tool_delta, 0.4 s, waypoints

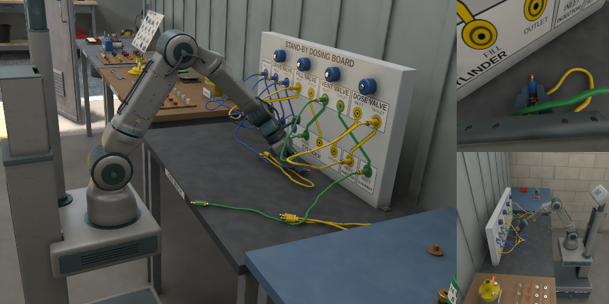R 262 582 1340, 63 77 -9, -15 0 -99, 14. Base. Camera 604, 2 37 93, 100 -4 0

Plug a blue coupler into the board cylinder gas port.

R494536430504499496486 B500500500
